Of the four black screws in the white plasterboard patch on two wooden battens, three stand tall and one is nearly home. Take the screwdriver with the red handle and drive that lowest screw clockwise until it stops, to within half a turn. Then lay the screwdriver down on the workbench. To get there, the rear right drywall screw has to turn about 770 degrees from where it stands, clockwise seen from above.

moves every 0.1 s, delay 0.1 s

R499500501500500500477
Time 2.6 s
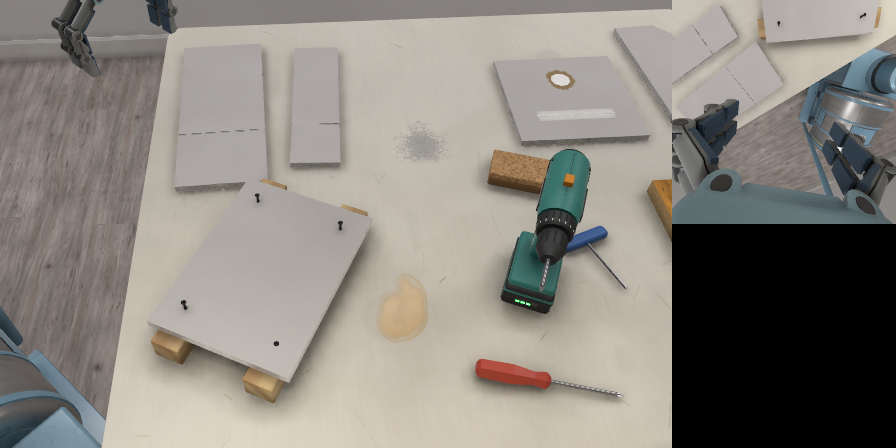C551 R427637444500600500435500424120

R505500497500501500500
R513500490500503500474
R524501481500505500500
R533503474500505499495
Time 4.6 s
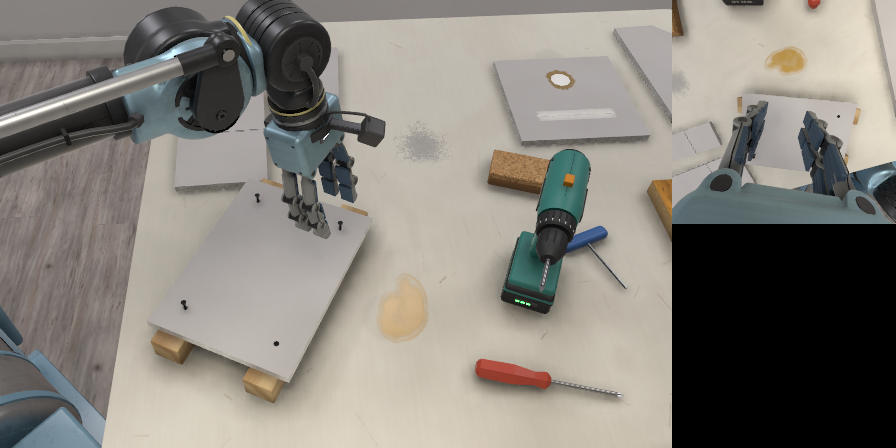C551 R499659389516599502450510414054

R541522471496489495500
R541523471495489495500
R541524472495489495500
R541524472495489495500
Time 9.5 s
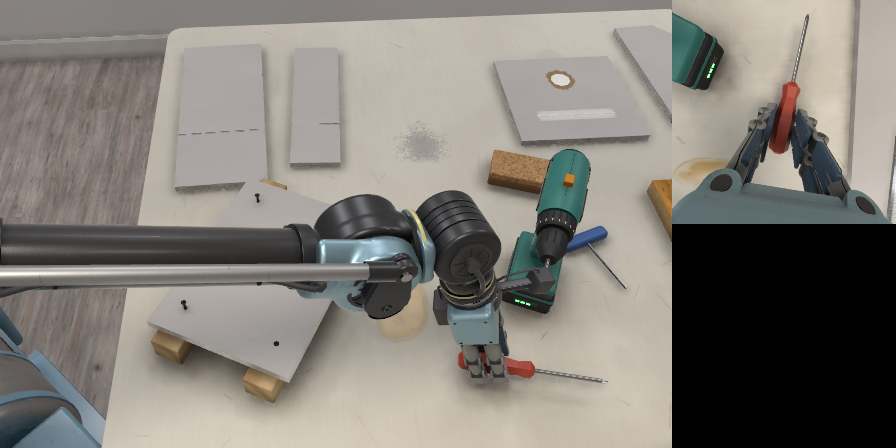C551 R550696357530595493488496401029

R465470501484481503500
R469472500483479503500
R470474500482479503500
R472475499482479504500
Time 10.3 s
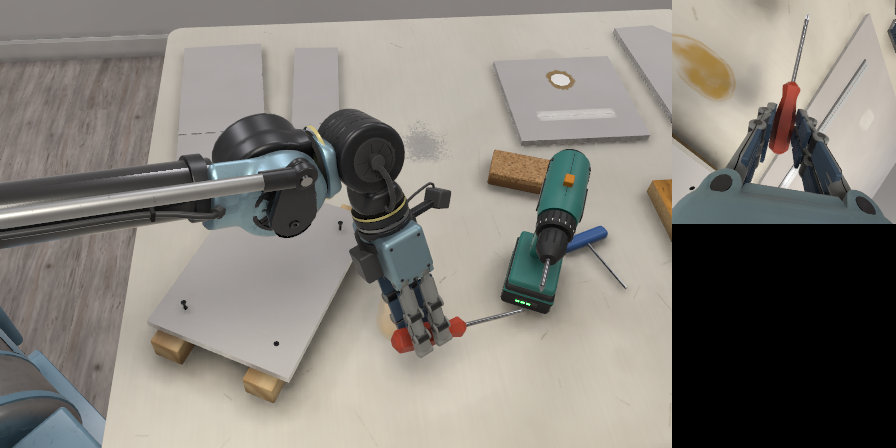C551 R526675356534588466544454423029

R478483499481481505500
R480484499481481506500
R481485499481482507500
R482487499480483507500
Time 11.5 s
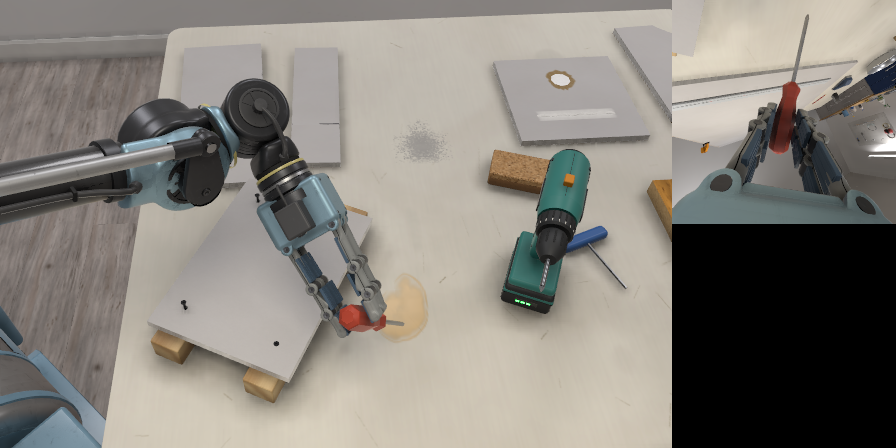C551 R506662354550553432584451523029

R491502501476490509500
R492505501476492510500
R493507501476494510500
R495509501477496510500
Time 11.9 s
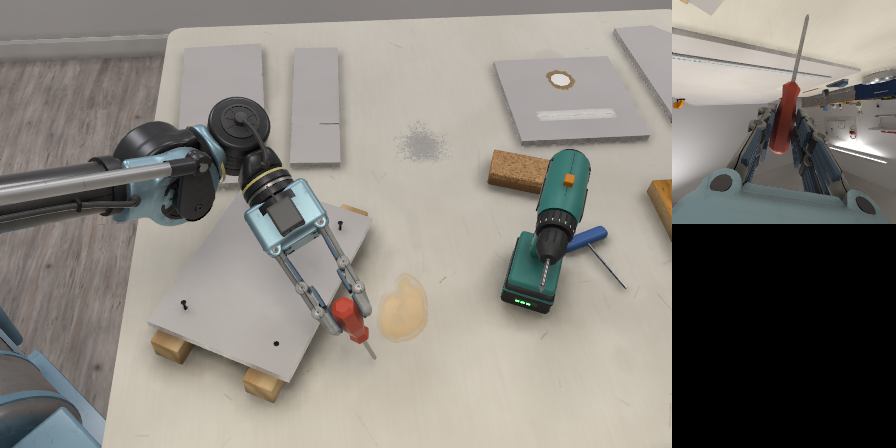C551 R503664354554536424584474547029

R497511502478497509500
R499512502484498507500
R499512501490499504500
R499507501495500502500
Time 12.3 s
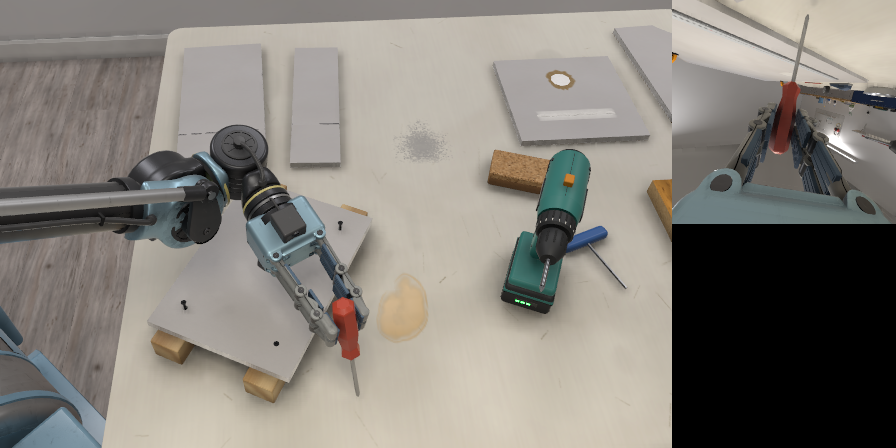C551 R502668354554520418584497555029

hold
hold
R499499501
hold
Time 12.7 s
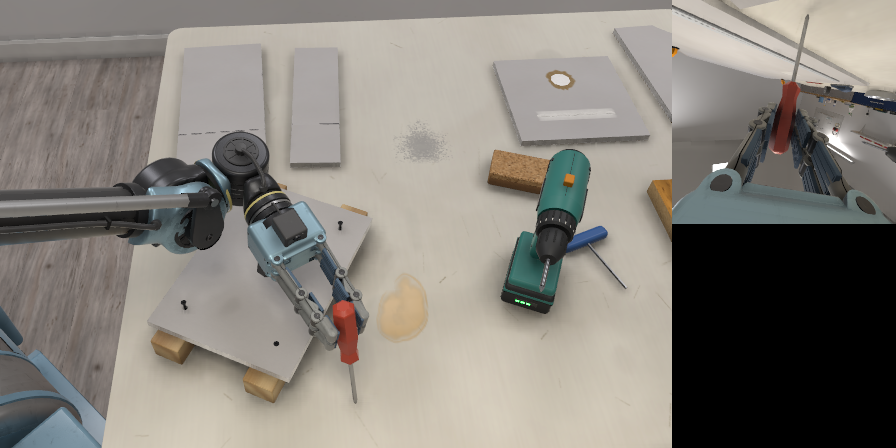C551 R502670354554518418584500555029

R499500501
R499501501501500500500
R500501501503500502500
R500499500507500505500
R500499500511500507500
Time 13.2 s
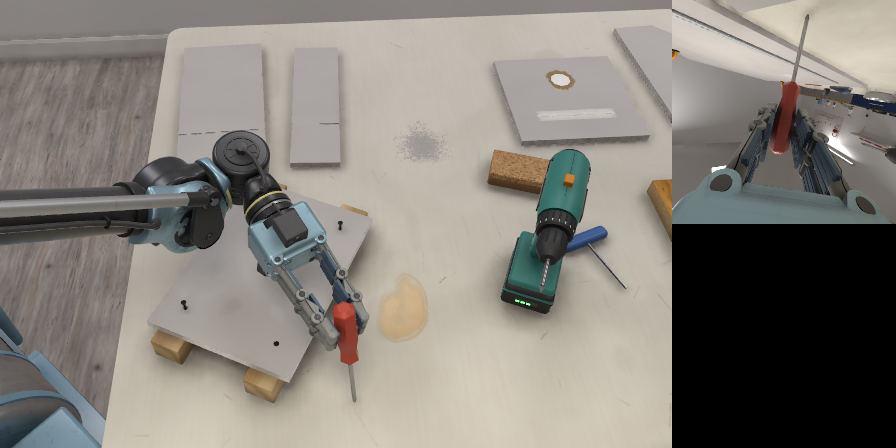C551 R502670354553521418584500555029

R499499499514500509500
R500500499516500510500
R500501499517500511500
R501502499517499511500
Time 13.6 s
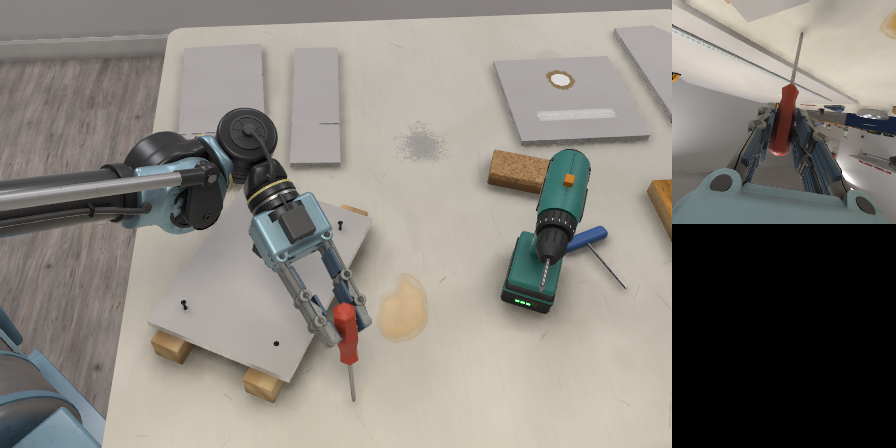C551 R503670353549544425584500554029

R500502499517499511500
R501502498517500511500
R501502498517500511500
R501502498517500511500
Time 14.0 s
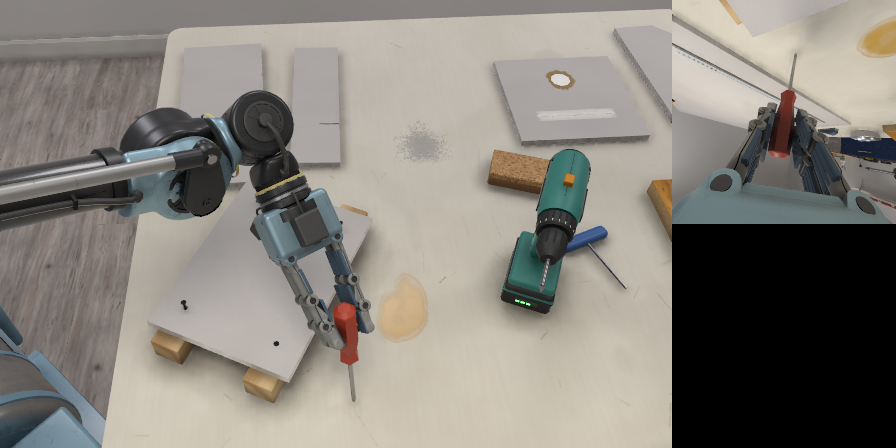C551 R503670353540567438584500554029

R501502498517500511500
R501503497517500511500
R502504497517500511500
R502504497518500511500
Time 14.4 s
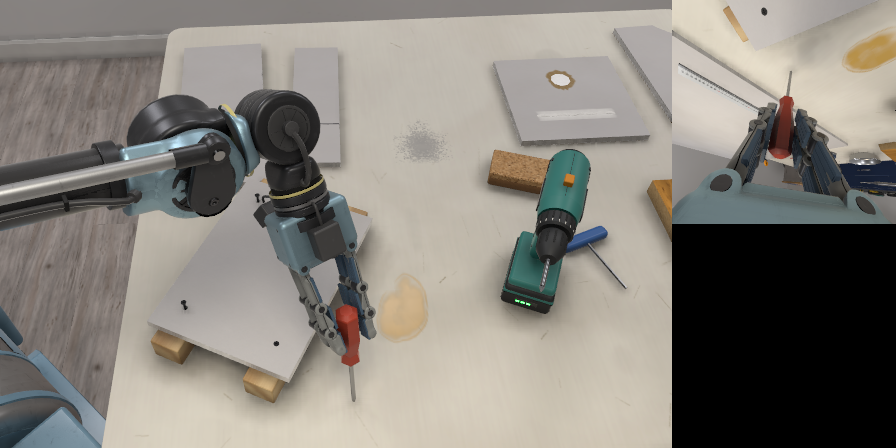C551 R503669352528585456584500555029

R502504497517500511500
R502504497516500510500
R502504498515500509500
R502504499512500507500
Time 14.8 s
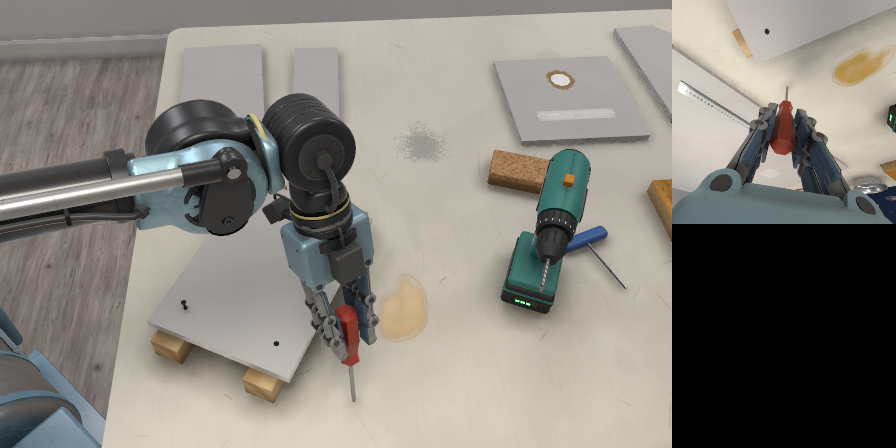C551 R504669351515596477584500555027

R501503499509500506500
hold
hold
hold
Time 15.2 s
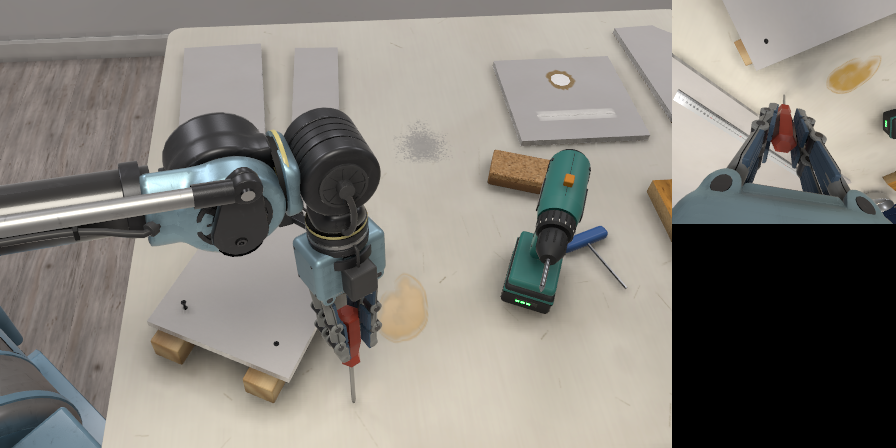C551 R505669350508599487584500554025

R500502500500500500500
R500501500
R499493500
R499483501
R498471501500499500500
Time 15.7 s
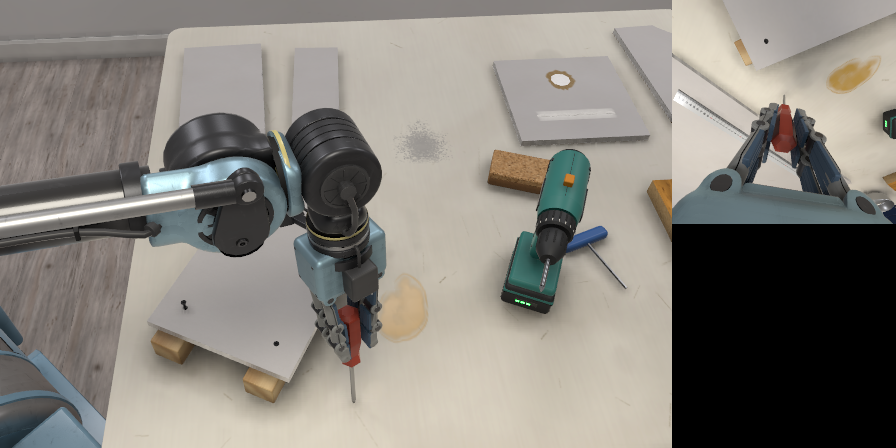C551 R505668350508599487584500554024

R498463502500498500500
R493458503501494501500
R487459506501490503500
R477466511502484504500
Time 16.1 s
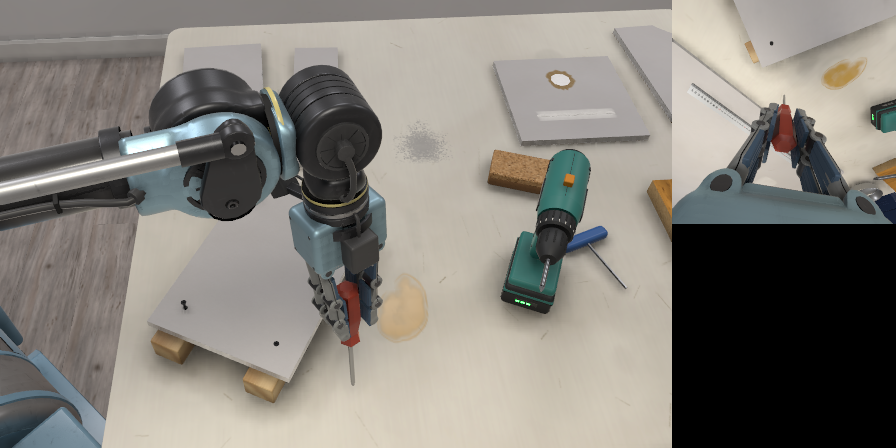C551 R504655351508599488582500558024

R468477516503479504500
R461490520504476504500
R461500520504475505500
R467511517504477505500
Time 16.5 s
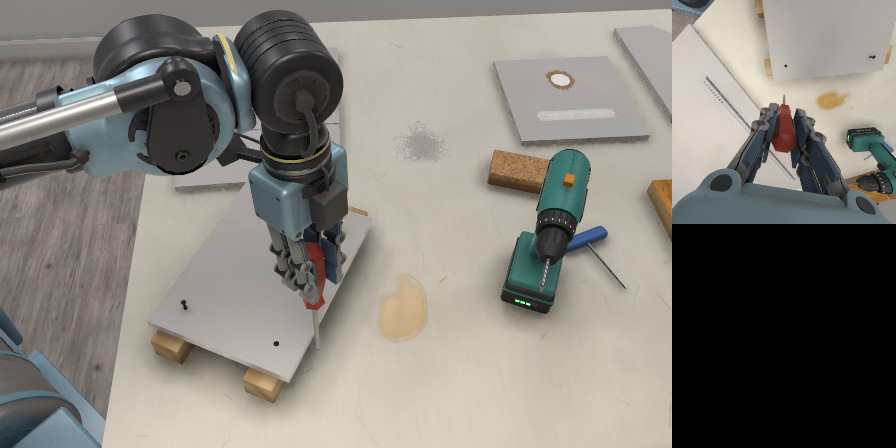C551 R492645356505600494563502577024

R476518512504480504500
R486520506503487503500
R494518503502493502500
R498510501
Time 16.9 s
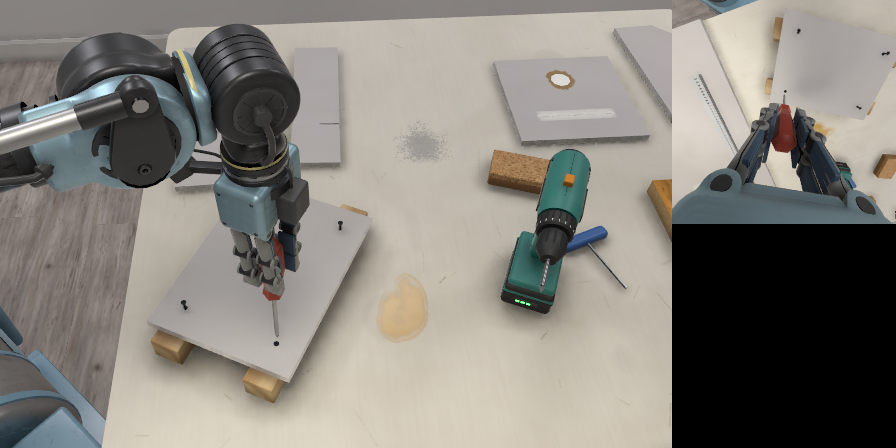C551 R482651360501600499540500592024

hold
R499499501
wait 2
R500502502
R501505502
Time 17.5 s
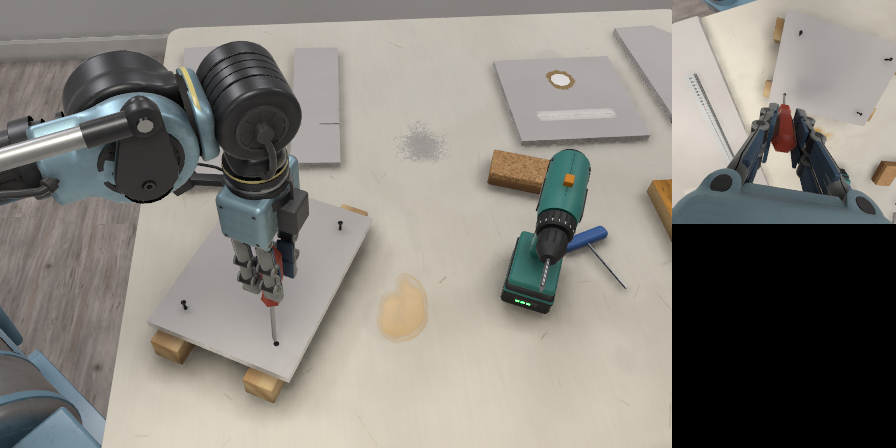C551 R482654361500600500538500593024

R501507502
R500506501500502500500
R499506501500508500500
R498506501500515500500
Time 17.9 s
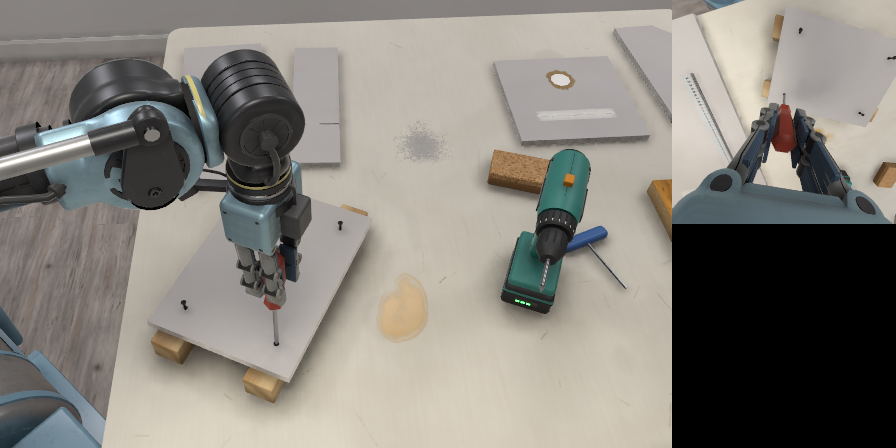C551 R482657361500600500539500592024

R497507502500519500500
R495509502500521500500
R496510502500528500500
R498511501500536500500
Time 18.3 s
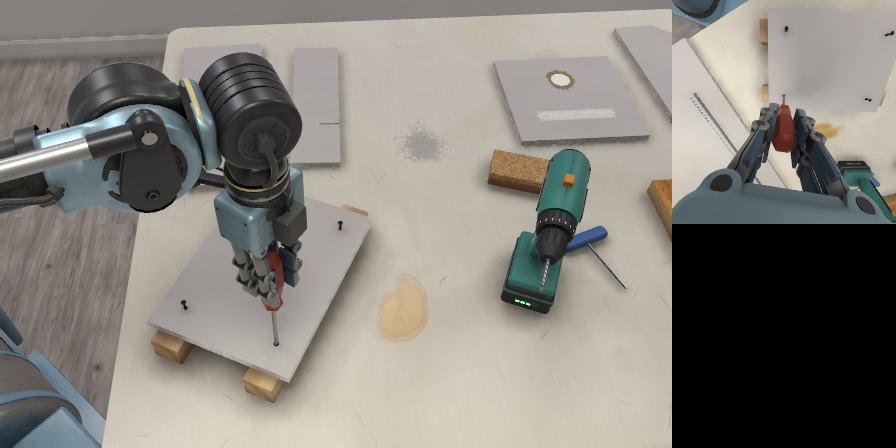C551 R481657361500600500559500581024

R500511501500541500500
R500511501500542500500
R499511502499543500500
R499511502499543500500
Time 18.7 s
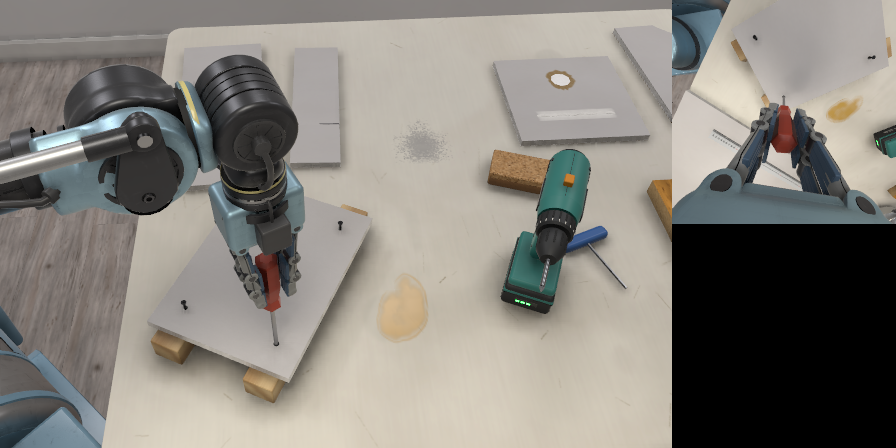C551 R481657361500600501591500542025

R500512502500543500500
R500512501500543500500
R500512501500543500500
R500512501500543500500
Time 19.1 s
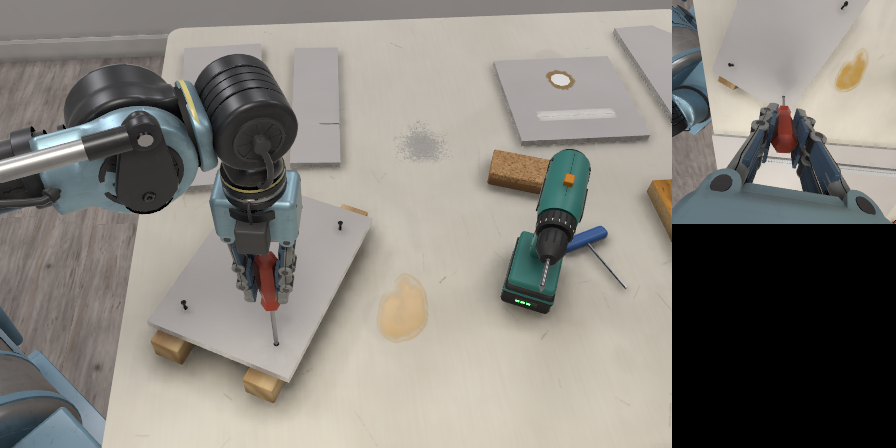C551 R481658361500600500599500487025

R500512501500543500500
R500512501500543500500
R500512501500543500500
R500512502500544500500
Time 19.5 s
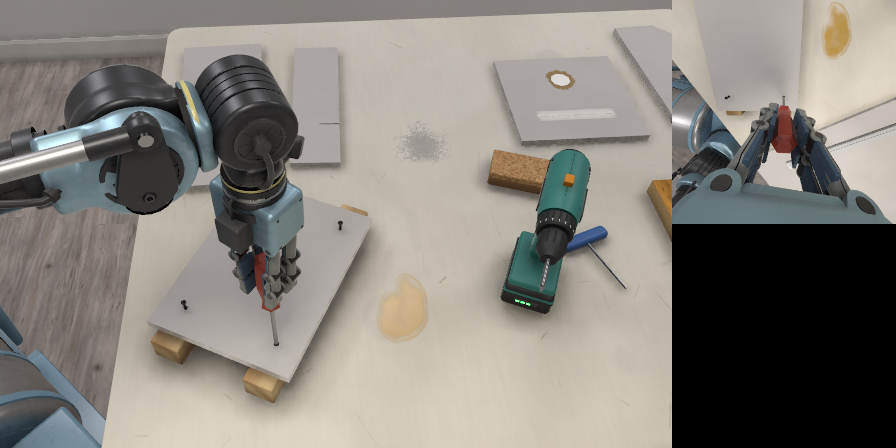C551 R481658361500600500577500436025

R500512502500544500500
R500512501499543500500
R500512501500543500500
R500512501500544500500
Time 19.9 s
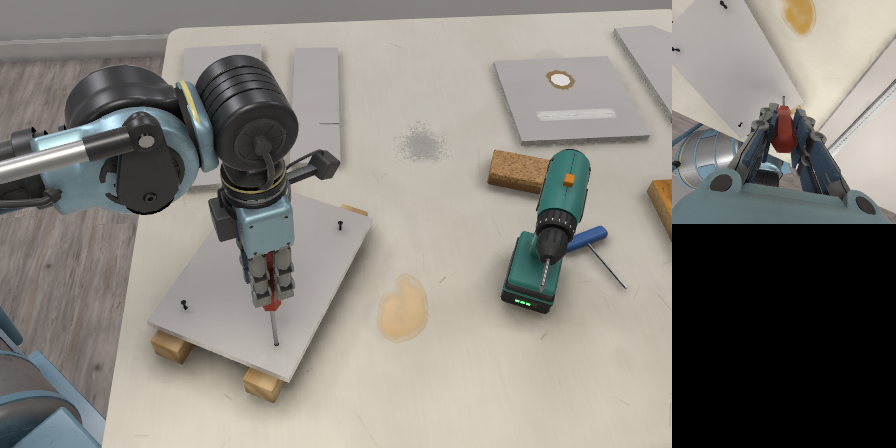C551 R481658361500600500531500405025

R500512501499544499500
R500512501499544500500
R500512501500543500500
R501513501500543500500
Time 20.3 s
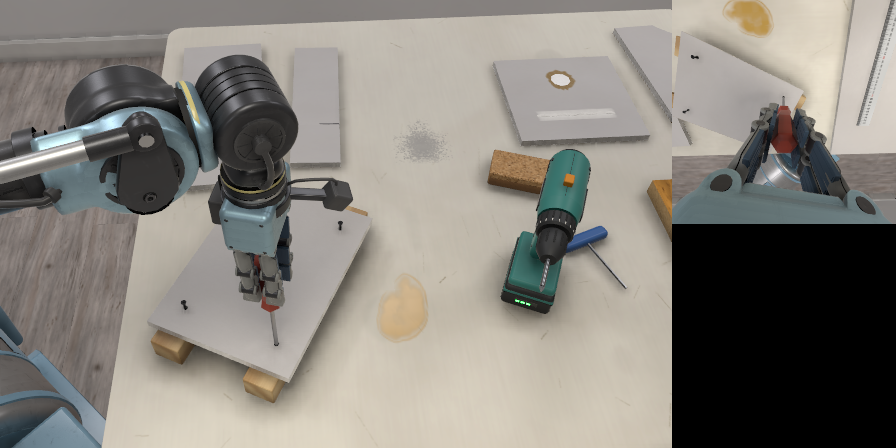C551 R481658361500600500474500403025

R500512502499542499500
R500512502499542500500
R500512501500542500500
R500512501500542500500
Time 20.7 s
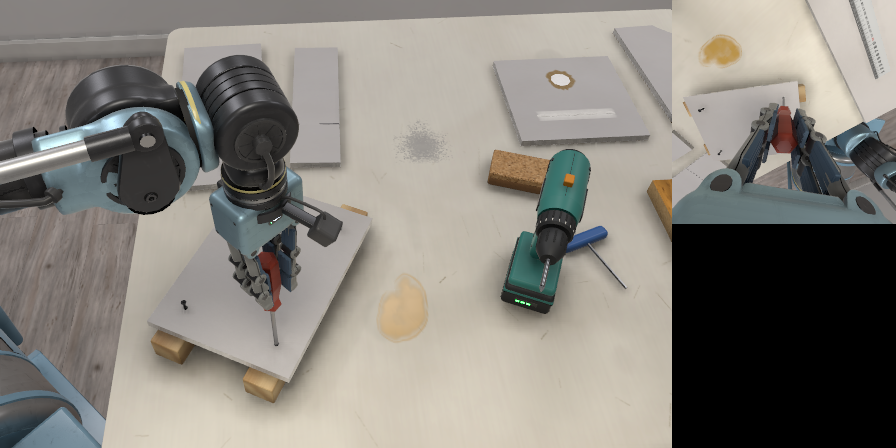C551 R481658361500600500426500433025

R500512501500542500500
R500512501500542499500
R500512501500542499500
R499513502499542500500
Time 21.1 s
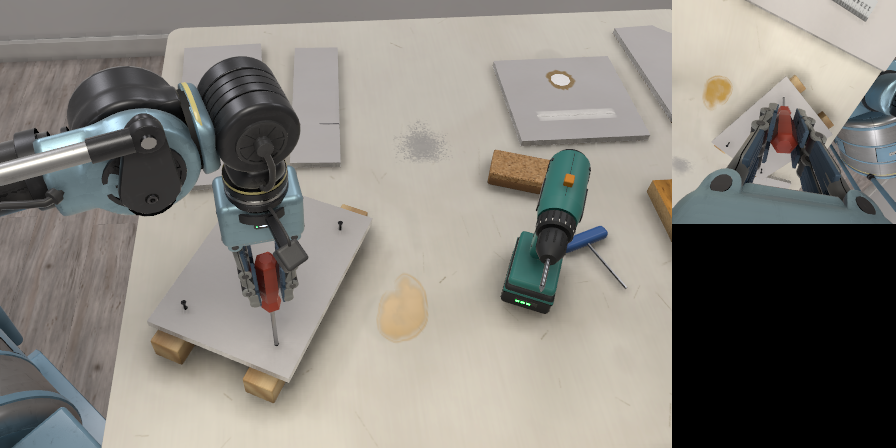C551 R481658361500600500401500483025

R500513502500542500500
R500512501500542500500
R500512501500542500500
R500512501500541500500
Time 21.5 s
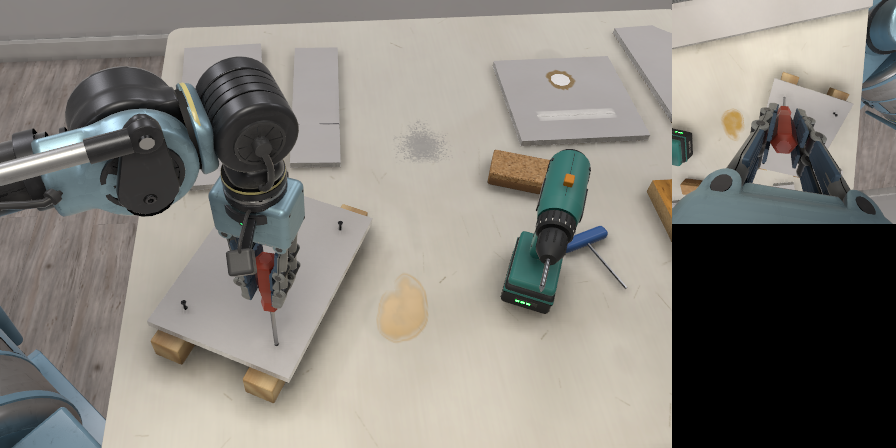C551 R481658361500600500408500539025

R500513501500534500500
R500513501500525500500
R500512502499514500500
hold
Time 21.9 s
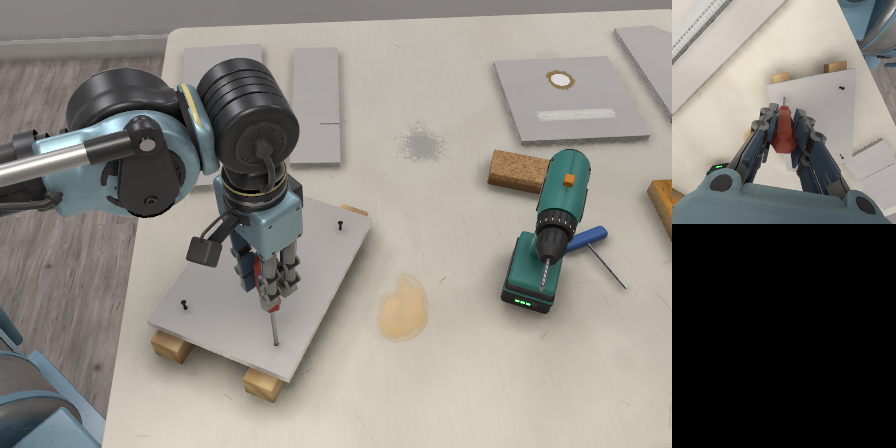C551 R481658361500600501434499575025

hold
hold
R500506501500502500500
R500500501
R499495501
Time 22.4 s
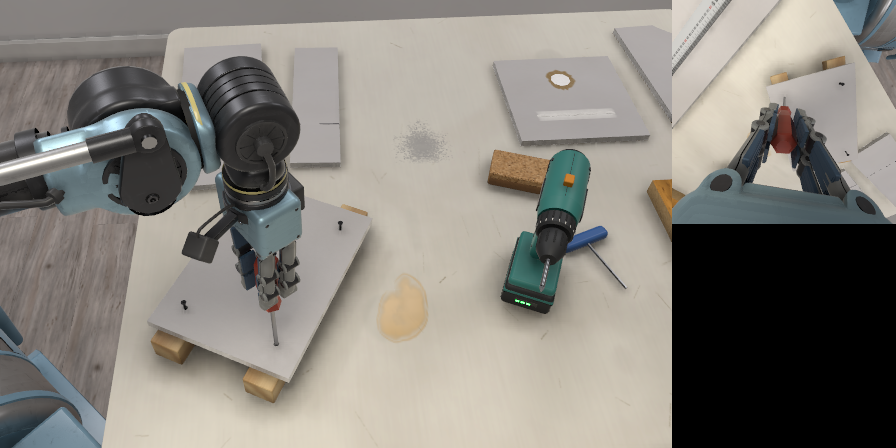C551 R481658361499600500437500578025

R499491501500500499500
R499492501500492499500
R499496501500483500500
R499498502500471500500
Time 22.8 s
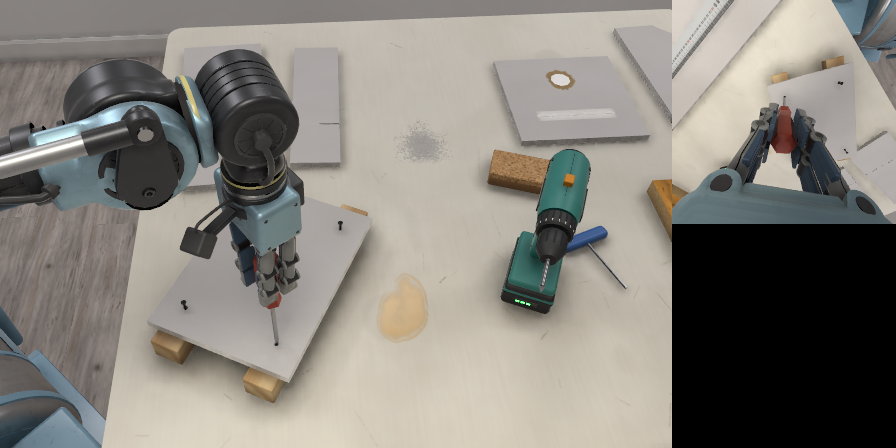C551 R481656361500600500435500576025

R499499501500461500500
R499499501500452500500
R499499501500447500500
R499499501500445500500
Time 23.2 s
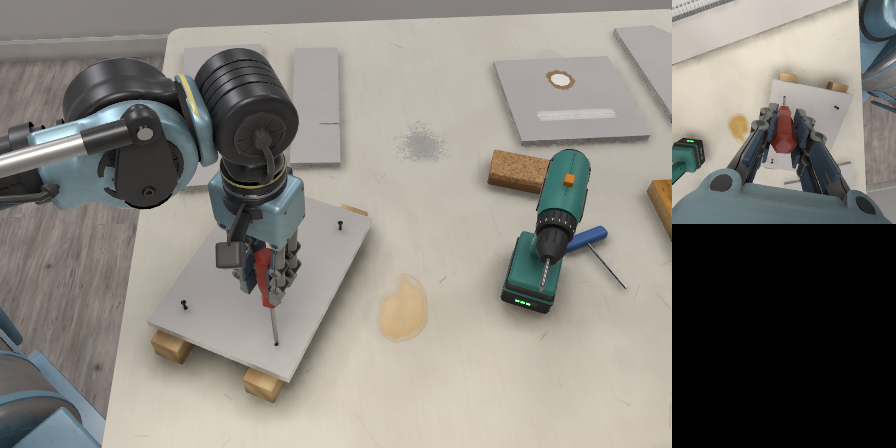C551 R481656361500600500406500534025

R499499501500445500500
R500499501500445500500
R500499501500444500500
R499499501500444500500
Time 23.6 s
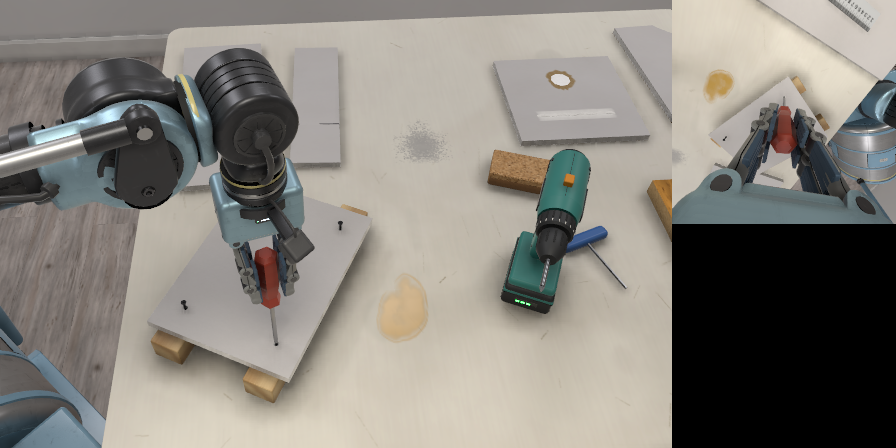C551 R481656361500600500409500459025

R499499501500444500500
R499499502500445500500
R499499501500445500500
R499499501500444500500
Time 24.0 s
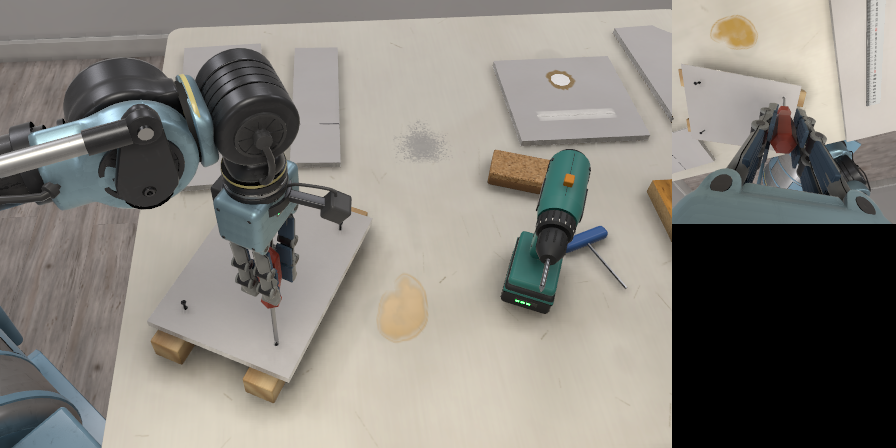C551 R481656361500600500465500406025

R499499501500444500500
R499499501500444500500
R499499501500444500500
R499499501500444499500
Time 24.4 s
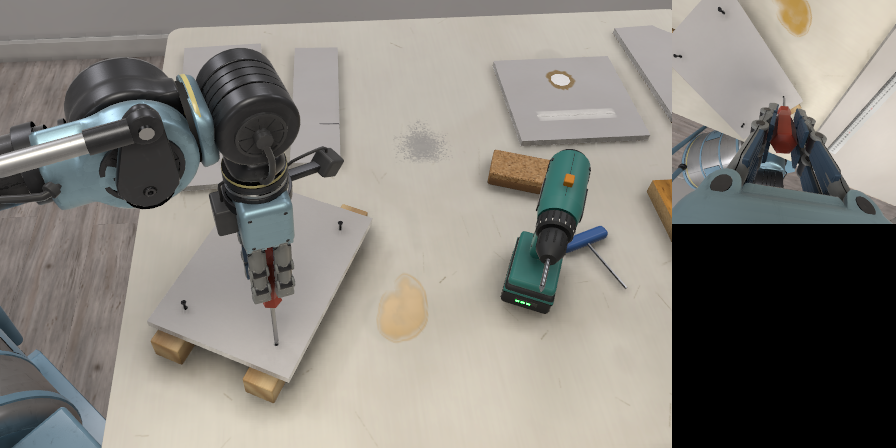C551 R481656361500600500542500409025

R499499502500445499500
R499499501500445500500
R499499501500444500500
R499499501500444500500
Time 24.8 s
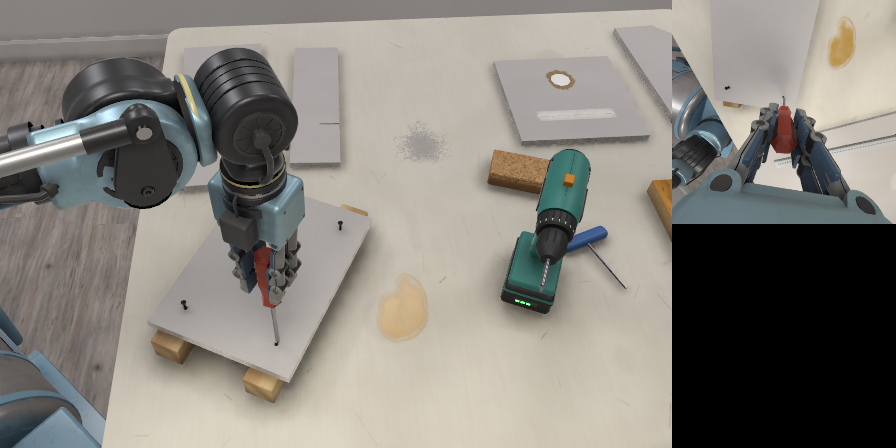C551 R481656361500600500594500465025

R499499501500444500500
R500499501500444500500
R499499501500445500500
R499499501500450500500
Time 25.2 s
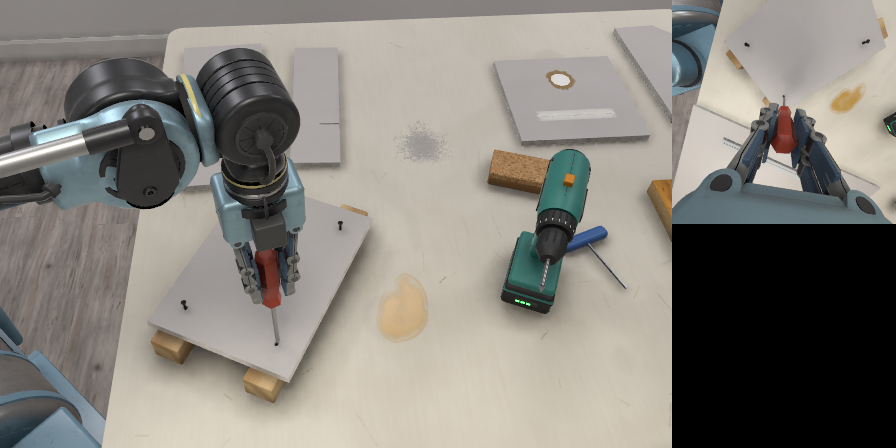C551 R481656361500600500591500542025

R499499501500456500500
R499499501500466500500
R499499501500476500500
R499499501500487500500
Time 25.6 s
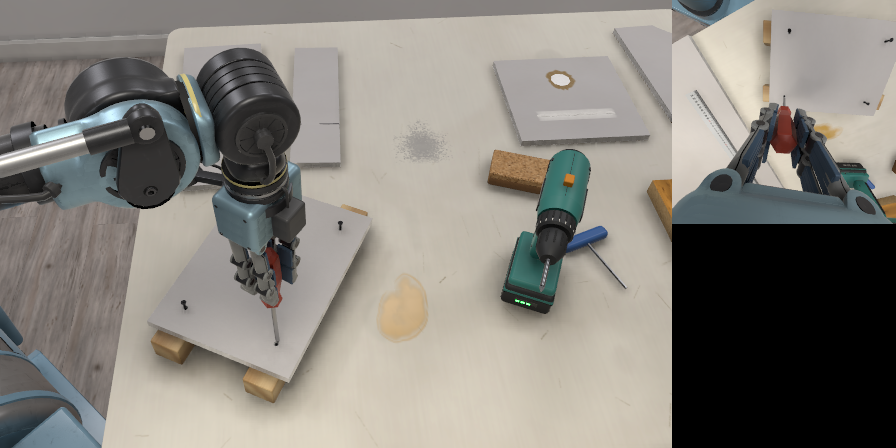C551 R481656361500600500549500587025

hold
hold
hold
R498501502
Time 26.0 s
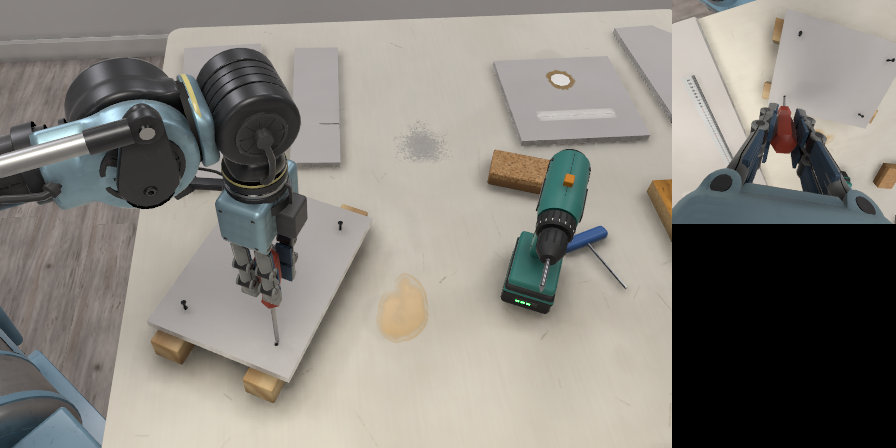C551 R481656361500600500538500592025

R497503502
R497505501
R499506501
R499506501500504500500
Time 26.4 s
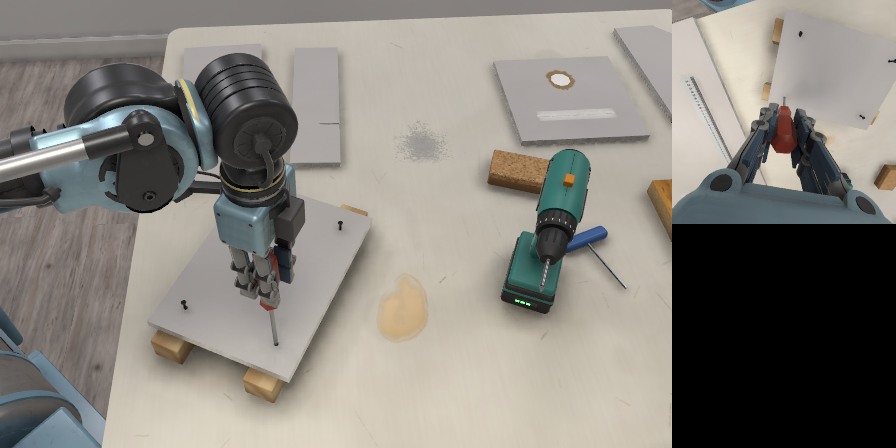C551 R480658361500600500538500592025

R499506501500511500500
R499508501500521499500
R500509501500531500500
R500509501500538500500
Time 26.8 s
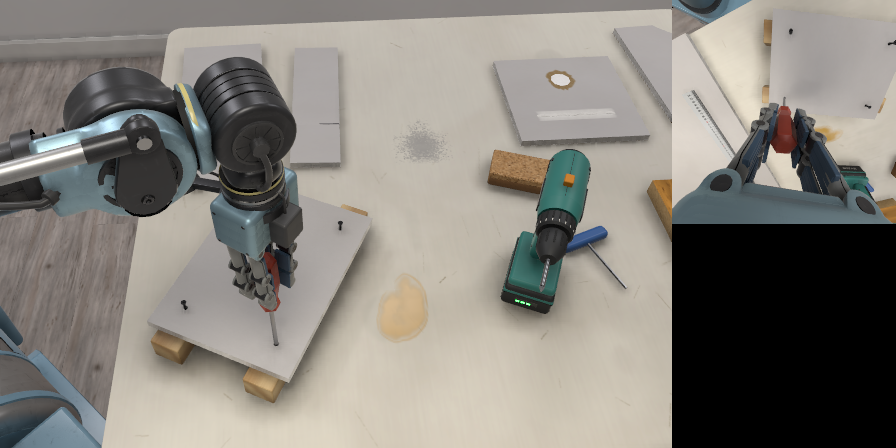C551 R480658361500600500556500583025

R500509501500541500500
R499509502499542500500
R500509502499542500500
R500509501499542500500
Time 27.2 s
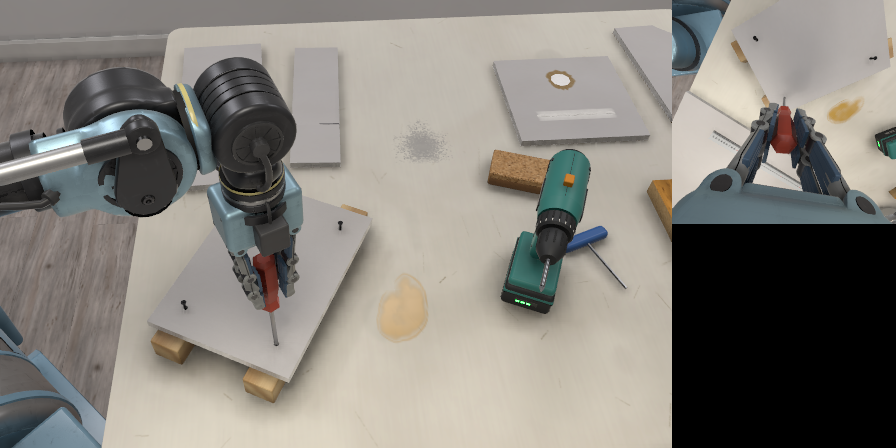C551 R480658361500600500591500542025

R500509501500542500500
R499509501500542500500
R499510501500542500500
R500510501500542500500
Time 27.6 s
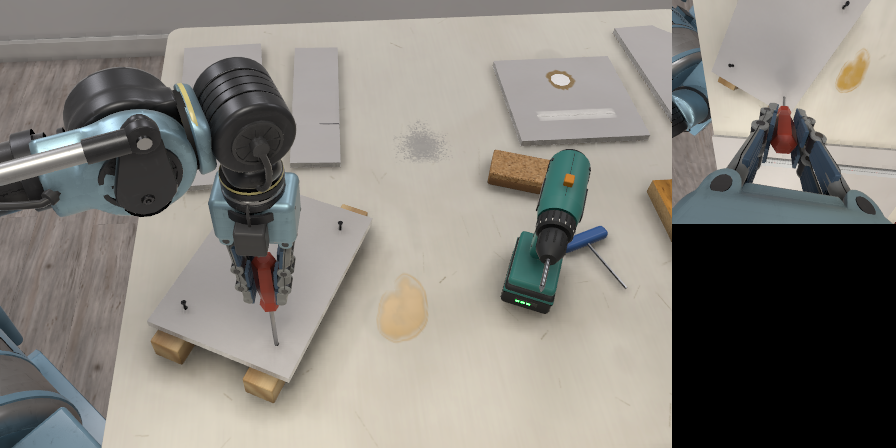C551 R480658361500600500599500487025

R500509501500542500500
R500509501499541500500
R500510501499541500500
R500510501500542500500
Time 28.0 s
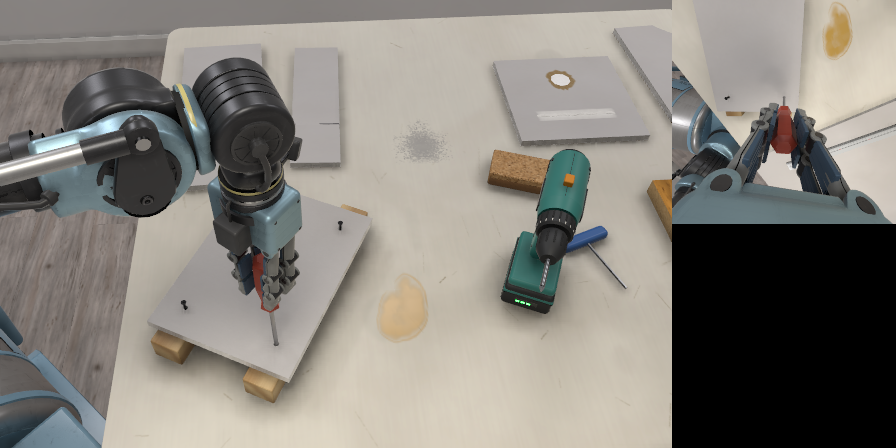C551 R480658361500600500577500436025

R500509501500542500500
R500509501500542500500
R500509501499542500500
R500510501499542500500
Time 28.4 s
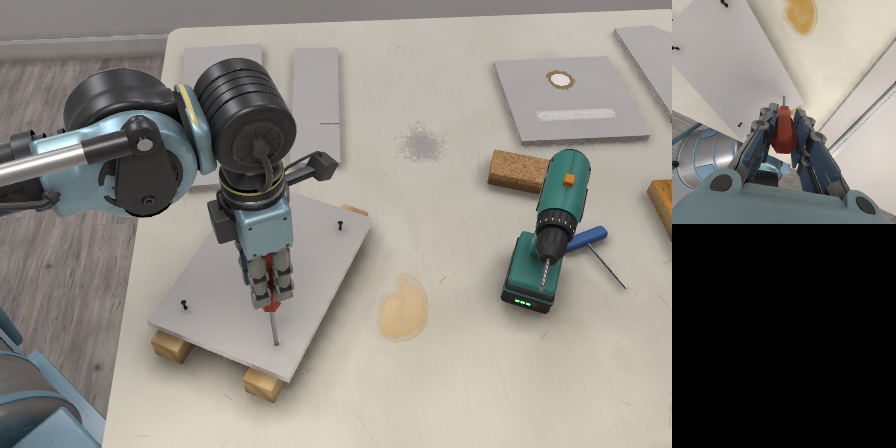C551 R480659361500600501531500405025

R500510501499542500500
R500509501500542500500
R499509501500542500500
R499510501499542500500
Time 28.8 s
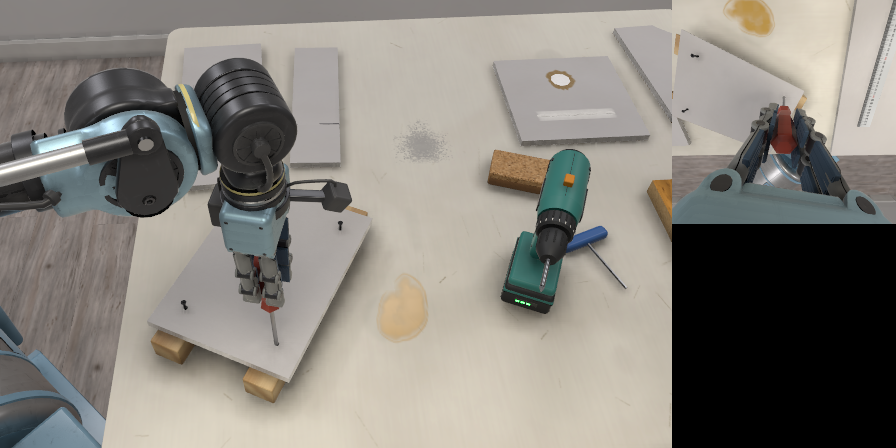C551 R480659361500600500476500403025

R500510501499542500500
R500509501500542500500
R500509501500542500500
R499510501500541500500
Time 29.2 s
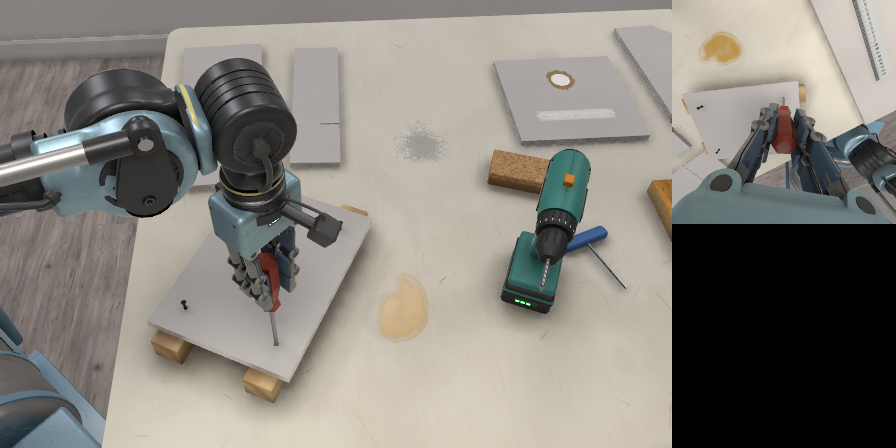C551 R480659361500600500427500431025

R500510501499541500500
R500509501499542500500
R500509501500542500500
R499510501500542500500
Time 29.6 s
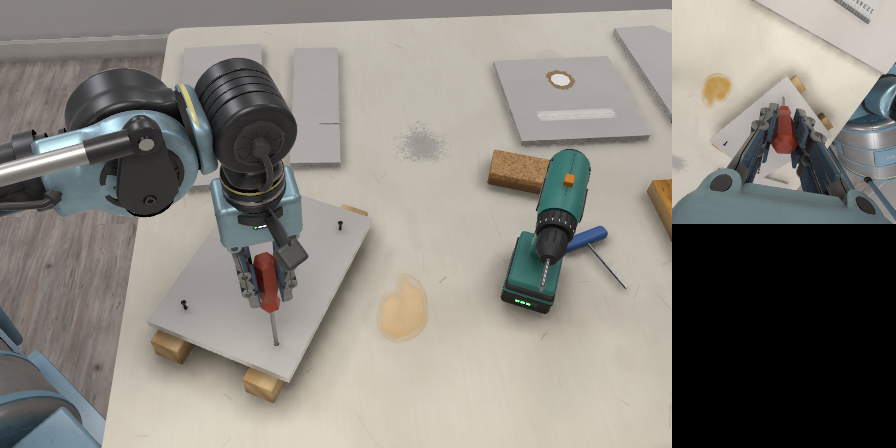C551 R480659361500600500402500480025

R499510501500542500500
R500510501500542500500
R500509501500542500500
R500509501499542500500
